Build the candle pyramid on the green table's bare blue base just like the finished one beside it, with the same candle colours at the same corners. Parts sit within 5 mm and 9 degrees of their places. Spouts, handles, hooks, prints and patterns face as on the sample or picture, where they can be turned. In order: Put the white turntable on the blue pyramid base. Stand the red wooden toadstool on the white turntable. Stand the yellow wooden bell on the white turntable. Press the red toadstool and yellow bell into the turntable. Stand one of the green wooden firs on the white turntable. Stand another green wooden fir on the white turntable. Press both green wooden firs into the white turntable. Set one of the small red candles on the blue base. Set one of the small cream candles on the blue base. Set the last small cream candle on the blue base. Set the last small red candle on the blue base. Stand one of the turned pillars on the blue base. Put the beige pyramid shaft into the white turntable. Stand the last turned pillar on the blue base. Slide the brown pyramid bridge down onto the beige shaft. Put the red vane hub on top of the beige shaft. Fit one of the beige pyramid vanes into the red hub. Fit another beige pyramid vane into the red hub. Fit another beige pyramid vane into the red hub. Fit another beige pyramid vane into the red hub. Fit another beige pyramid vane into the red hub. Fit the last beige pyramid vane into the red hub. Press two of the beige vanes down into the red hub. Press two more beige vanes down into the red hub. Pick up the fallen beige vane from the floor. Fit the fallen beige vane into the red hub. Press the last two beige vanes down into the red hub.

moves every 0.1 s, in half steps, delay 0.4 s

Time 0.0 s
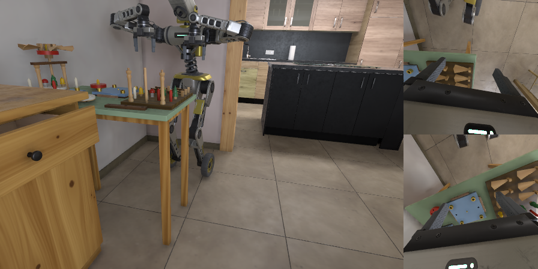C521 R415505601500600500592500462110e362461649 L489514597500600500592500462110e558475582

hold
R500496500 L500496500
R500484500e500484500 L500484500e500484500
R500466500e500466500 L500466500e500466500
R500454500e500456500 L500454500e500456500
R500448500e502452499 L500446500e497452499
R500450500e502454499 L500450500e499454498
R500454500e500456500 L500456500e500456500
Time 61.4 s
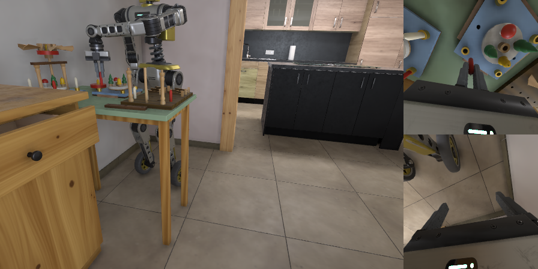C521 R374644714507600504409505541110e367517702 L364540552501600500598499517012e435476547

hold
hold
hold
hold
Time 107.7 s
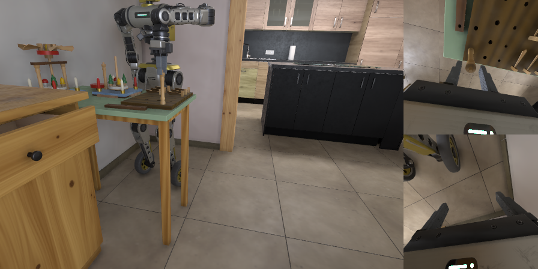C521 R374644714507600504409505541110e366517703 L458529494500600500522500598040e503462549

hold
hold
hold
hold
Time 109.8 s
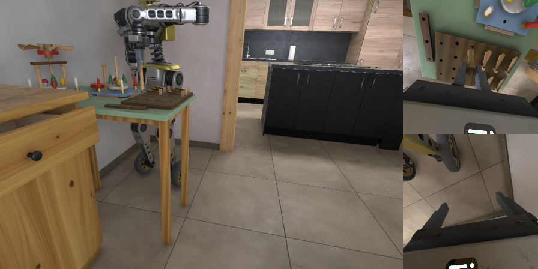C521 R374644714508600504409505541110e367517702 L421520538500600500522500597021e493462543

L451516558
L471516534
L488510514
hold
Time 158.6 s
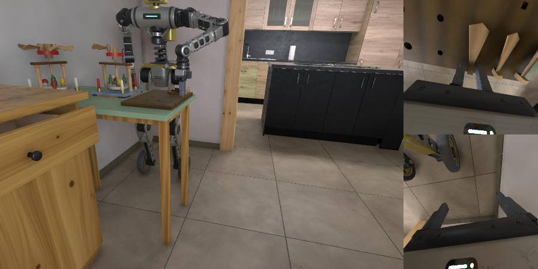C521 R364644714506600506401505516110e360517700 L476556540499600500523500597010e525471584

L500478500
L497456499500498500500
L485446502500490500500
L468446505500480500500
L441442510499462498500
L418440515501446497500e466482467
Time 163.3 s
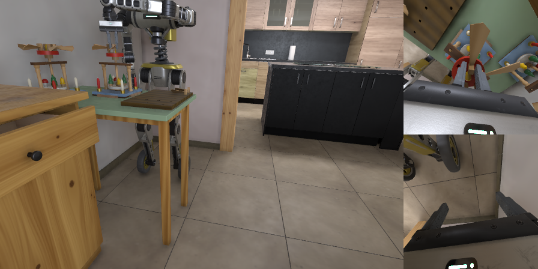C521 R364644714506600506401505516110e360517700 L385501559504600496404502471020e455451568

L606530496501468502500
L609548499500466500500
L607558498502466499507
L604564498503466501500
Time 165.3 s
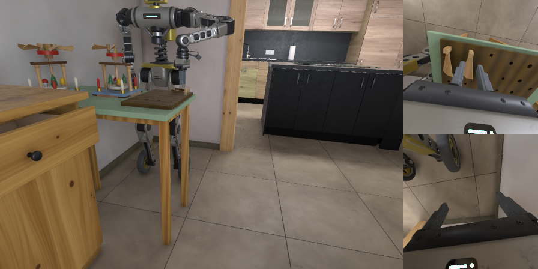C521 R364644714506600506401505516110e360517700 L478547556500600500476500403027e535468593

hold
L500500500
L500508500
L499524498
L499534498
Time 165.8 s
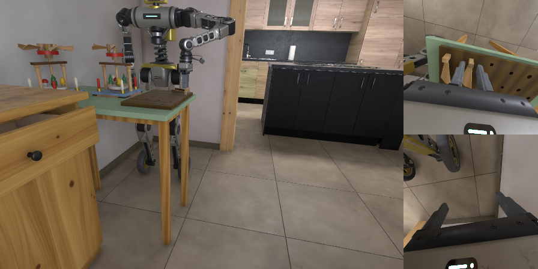C521 R364644714506600506401505516110e360518700 L480549555500600500478500403027e536468593

L497534499e489510490
L498524501e492504491
L500508500500500500500
hold
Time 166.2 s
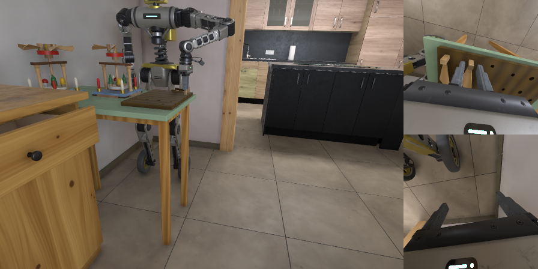C521 R364644714506600506401505516110e360518700 L480553555500600500478500403027e535470593

hold
L500500500500500500473
hold
hold
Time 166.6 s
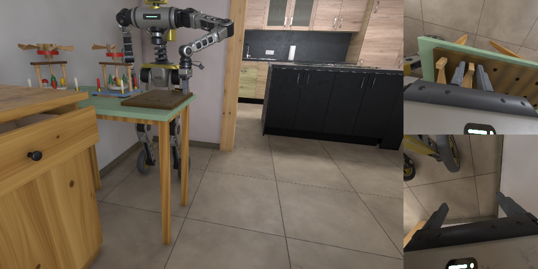C521 R364644714506600506401505516110e360517701 L480556555500600500478500403027e534470592

hold
hold
hold
L500476500
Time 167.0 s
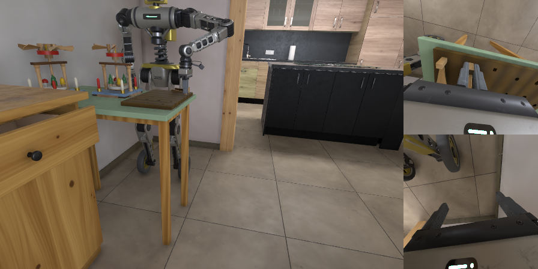C521 R364644714506600506401505516110e360517701 L480556555500600500478500403010e534470592

L497446499500502500500
L485416502500514500500
L469398503500532500500
L447398505502554499500
L427408507502572499500
L416424509501582502500e455480450
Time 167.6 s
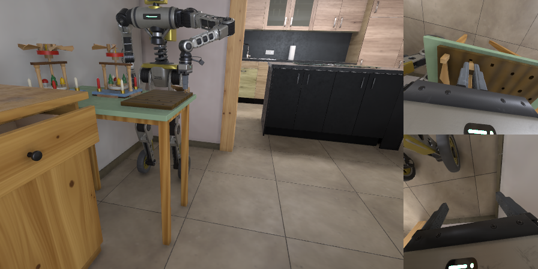C521 R364644714506600506401505516110e360517701 L478546555500600499473499404010e535467593

L415436510501586502500
L415448510501588502500
L414456508500588500500
L414460508500586500500
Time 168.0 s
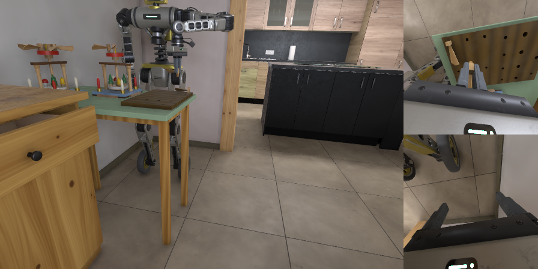C521 R364644714506600506401505516110e360517700 L464526557500600500430500428010e530462586

L414464508502586499500
L414468508502588499500
L414470508500588500500e417480464
L415472510500586500500
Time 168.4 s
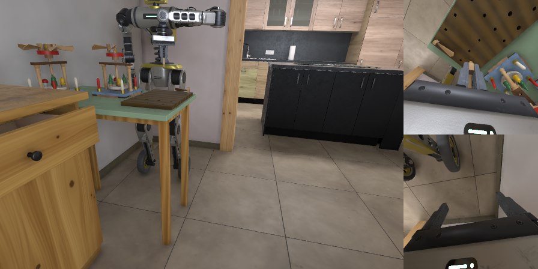C521 R364644714506600506401505516110e360517700 L445515559500600501401500486010e516459574

L414472508500586500500
L414472508500588500500
L414472508499588498500
L414474508499588498500
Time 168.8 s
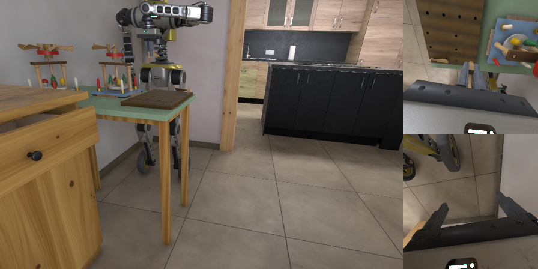C521 R364644714506600506401505516110e360517700 L426508561502600501413501550010e497456567

L415476507501586497500
L420480507501582497500
L429484506499574498500
L449494505497556499500
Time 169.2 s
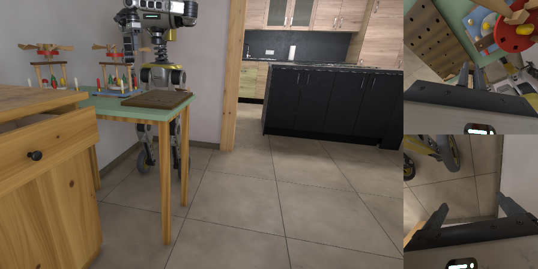C521 R364644714506600506401505516110e360517700 L407502563503600499462502593010e478452564

L469504503498534501500
L486506499500516500500
L496504500
hold
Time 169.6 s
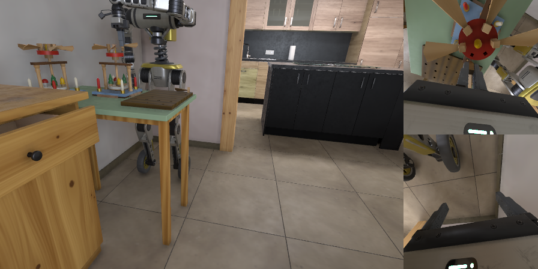C521 R364644714506600506401505516110e360517700 L392499565505600497515502599010e462450566

hold
L503504498505500504500
L505510497510502508500
L503512498
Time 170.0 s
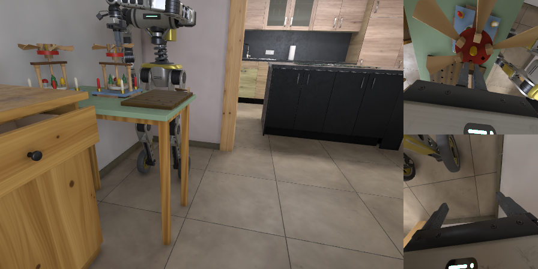C521 R364644714506600506401505516110e360517700 L390500565504600497522502597010e460450566

L500510500
L500508500
L500506500
L500504500
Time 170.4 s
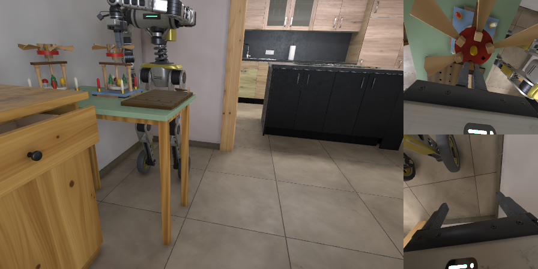C521 R364644714506600506401505516110e360517700 L391502565501600501523499597010e463452566

hold
hold
L500502500500500500510
hold
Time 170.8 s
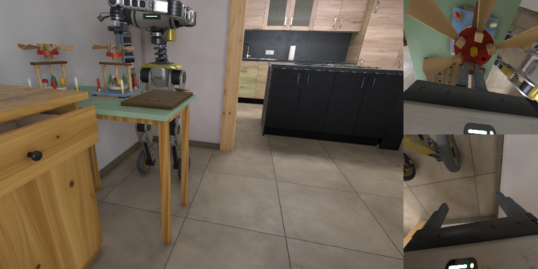C521 R364644714506600506401505516110e360517700 L391503565501600501523499597010e463453566

hold
hold
L500496500
L502476499
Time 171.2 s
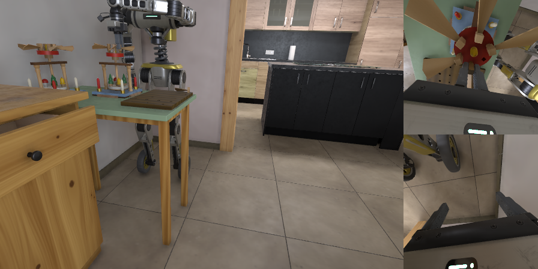C521 R364644714506600506401505516110e360517700 L391503565501600501523499597020e463453566

L510452501
L536438501499500498500
L564440505500500496500
L593466507499500494500
L612498507499500494500e600478500
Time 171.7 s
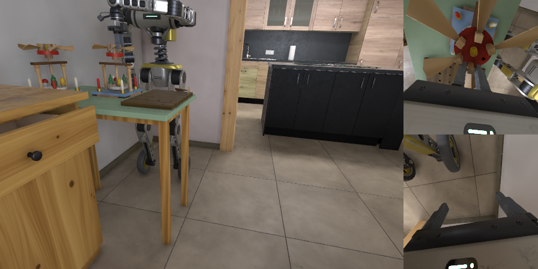C521 R364644714506600506401505516110e360517700 L391500565501600501523499597020e463450566

L619522507500498493500e609486506
L618536510499498491507e606504513
L616548509499500491500
L613552508498500492500
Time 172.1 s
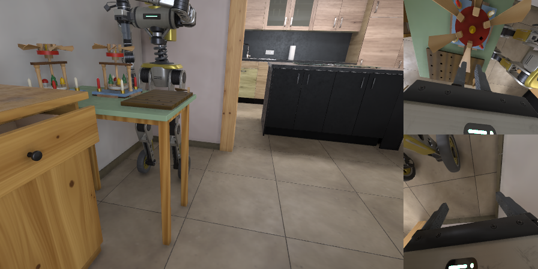C521 R364644714506600506401505516110e360517700 L407490566504600500523500597020e480445564

L610556508498500492500
L607560507500500493500
L605564506500500493500
L603566507498500492500
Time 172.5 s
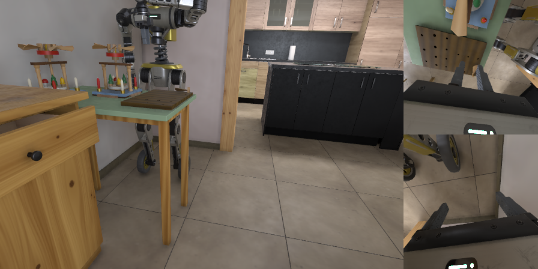C521 R364644714506600506401505516110e360517700 L433498567509600498522500597027e503448568

L598570508499500494500
L593576507499500494500
L586586506499500494500
L576592505499500494500e540518546
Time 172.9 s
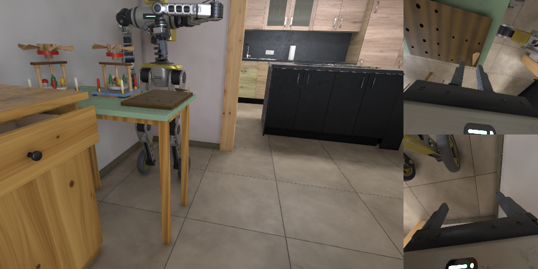C521 R364644714506600506401505516110e360517700 L456512568514599497522500597027e522455579

L559594504
L540592501
L522572501499500498500
L507548500
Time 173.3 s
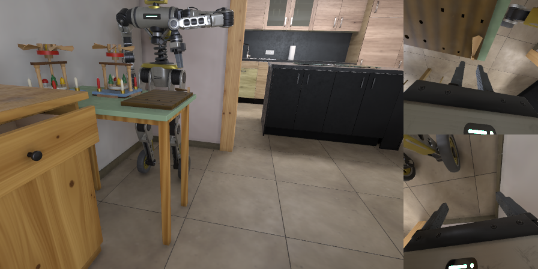C521 R364644714506600506401505516110e360517700 L476529570518598496522500598027e535460591

L501524502
L500506500
hold
hold
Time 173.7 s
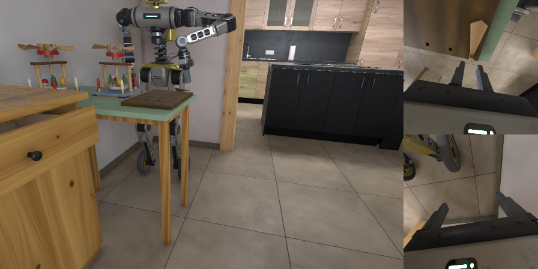C521 R364644714506600506401505516110e360518700 L484547570520598496522500598027e535465592

hold
L500516500
L500532500
L500534500
L499528498
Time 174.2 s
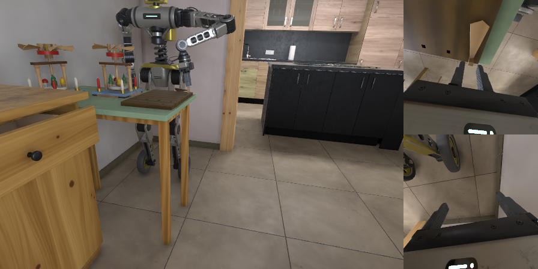C521 R364644714506600506401505516110e360518700 L484549570520598496522500598027e535465592

L500516500
hold
hold
L500500500500500500473
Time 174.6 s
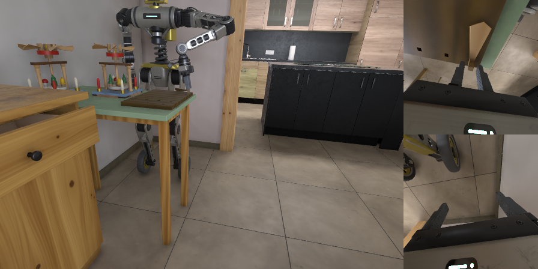C521 R364644714506600506401505516110e360518700 L484555570520598496522500598027e534468591

hold
hold
hold
hold
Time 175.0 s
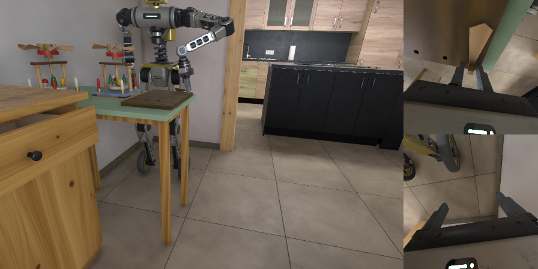C521 R364644714506600506401505516110e360518700 L484556570520598496522500598024e533468591

hold
L498476501
L496446500
L486416499500508500500
L471396499500520500500e504460495
L451394500500532500500
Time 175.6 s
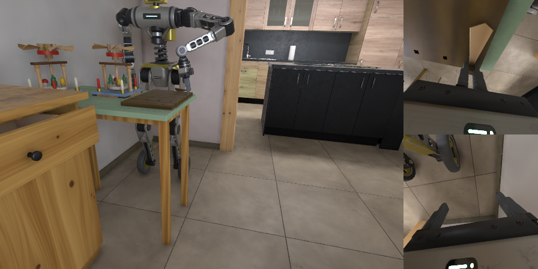C521 R364644714506600506401505516110e360518700 L484554570520598496522500598010e534467591

L432400499502544499500
L415410498502554499500
L406418499500560500500
L398426499500562500500
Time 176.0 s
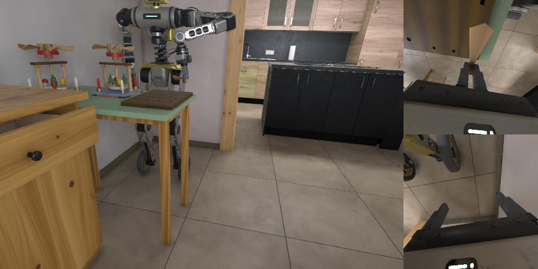C521 R364644714506600506401505516110e360518700 L477533570518598492535501594010e534460590

L394434499501566502500
L391440498503568501500e412464448
L388442500501570502500e407462456
L386444502501570502500
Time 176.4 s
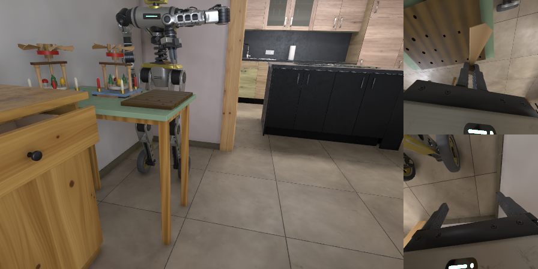C521 R364644714506600506401505516110e360517700 L457515570514598485572500570010e521454578

L386450502500572500500
L383454501500574500500
L382456502501574502500
L380464503501576502500
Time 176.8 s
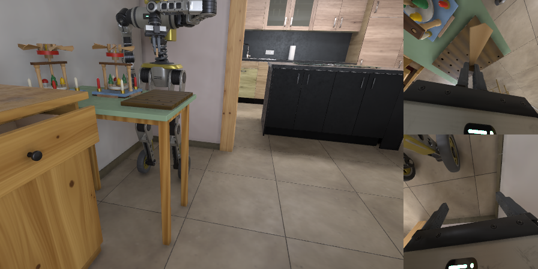C521 R364644714506600506401505516110e360517700 L433502570505598481597500524010e501447568

L380478503500576500500
L392502503500568500500
L415526503501554502500
L451538500499534503500
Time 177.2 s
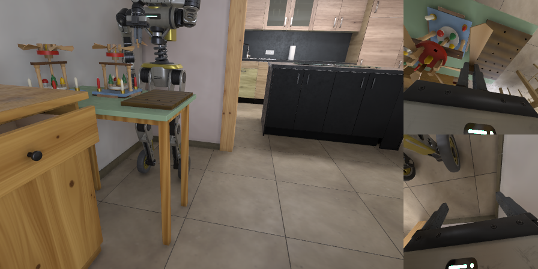C521 R364644714506600506401505516110e360517700 L407493571494598483595500469010e480443565

L481540500498514501500
L496526500500504500500
hold
hold
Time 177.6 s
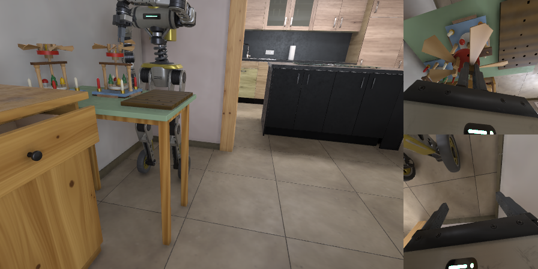C521 R364644714506600506401505516110e360517700 L389496572488598487575500434010e466446565

hold
L504506500498500504500
L504510500496500509500
L504512500
L503510501
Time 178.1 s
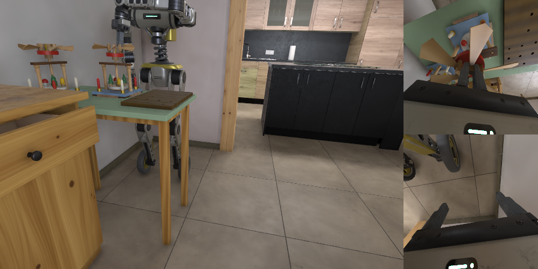C521 R364644714506600506401505516110e360517700 L388499572488598487574500432010e465448565

L500508500
L498508501
hold
hold
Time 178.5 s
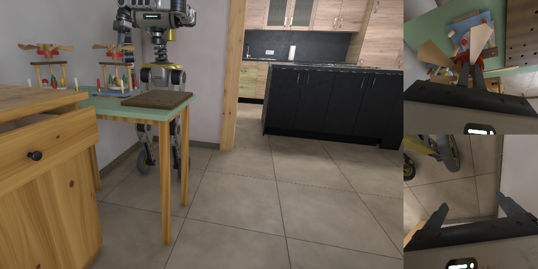C521 R364644714506600506401505516110e360517700 L389501572484598485574502432010e468449565

hold
L499504498
L499502498500500500510
hold
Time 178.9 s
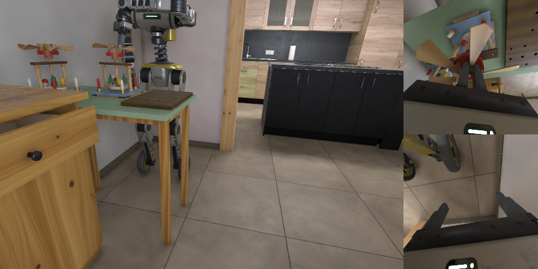C521 R364644714506600506401505516110e360517700 L389502572484598485574502432010e468449565

L497500499
hold
L500496500
L500480500
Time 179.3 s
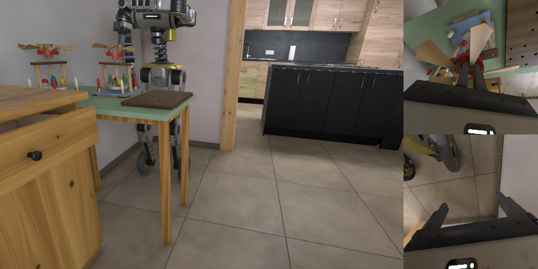C521 R364644714506600506401505516110e360518700 L389502572484598485574502432020e468450565

L500460500
L499452498502504499500
L495456496502510496532
L489472490508528490500
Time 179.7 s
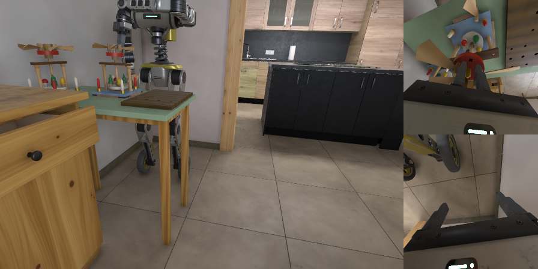C521 R364644714506600506401505516110e360517700 L388502572484598485574502432020e468449565

L485490483512544486500
L482504478515552482500
L482512478514554480500
L486520485509542485500
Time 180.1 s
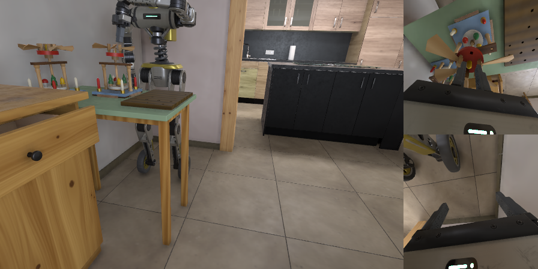C521 R364644714506600506401505516110e360517700 L388492571485598488569502428050e466444565

L492522491504526491500
L499514494
hold
L500500500
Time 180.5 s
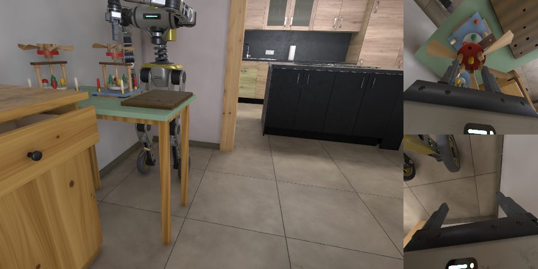C521 R364644714506600506401505516110e360517700 L384493567496600502538503408052e457446567

hold
hold
hold
hold
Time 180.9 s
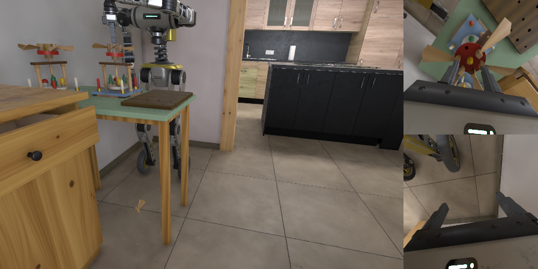C521 R364644714506600506401505516110e360517700 L383496566499600503531503405052e456447568

hold
hold
hold
L499504503496500498500
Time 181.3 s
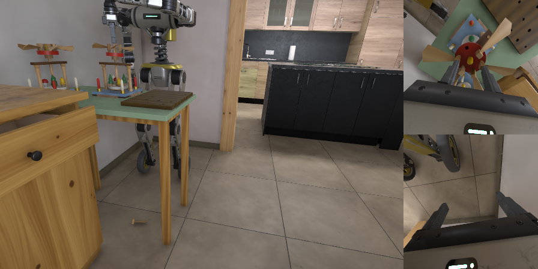C521 R364644714506600506401505516110e360517700 L383496566499600503531503405052e456447568

L499508505492498498500
L498514504495500499500
L499520498500502500505
L501528497
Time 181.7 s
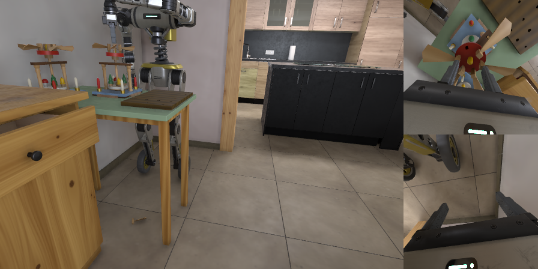C521 R364644714506600506401505516110e360517700 L383496567500600501532501405052e455447568

L501536497502502499500
L502544499
L503550501
hold
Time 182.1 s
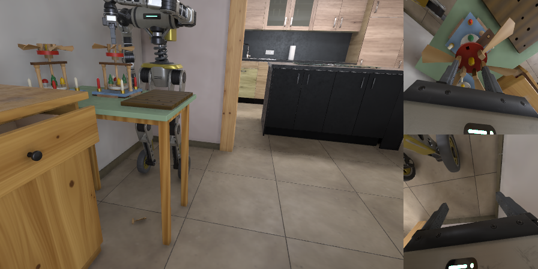C521 R364644714506600506401505516110e360517700 L383497567499600499531499405057e455447568

hold
hold
hold
L503544501
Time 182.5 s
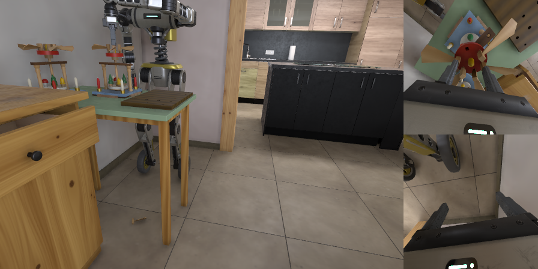C521 R364644714506600506401505516110e360518700 L383499567499600498531498405057e455448568

L504546502
L504546502
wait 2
L505550501
L505554501
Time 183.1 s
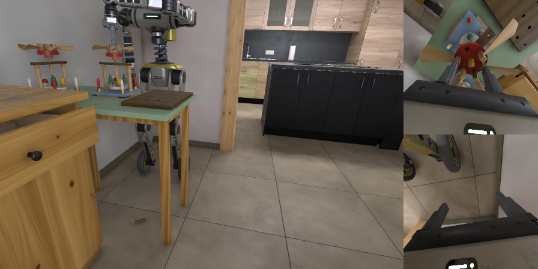C521 R364644714506600506401505516110e360518700 L383499566498600497531498405057e455448568

hold
hold
L504552500
hold
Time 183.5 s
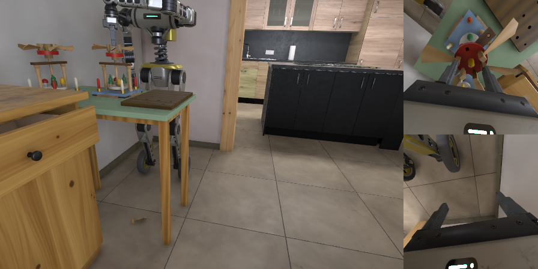C521 R364644714506600506401505516110e360518700 L383500567498600497531498405057e455448568

L504548500
L504526500
L503500498
L502482499503496498500
L500466500502488499500
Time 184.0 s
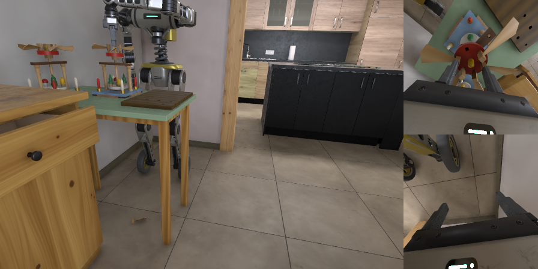C521 R364644714506600506401505516110e360518700 L383500567498600498530499405057e455449568

L500468500500464500500
L500480500500440500497
L500492500501424502500
L500496500501416502500
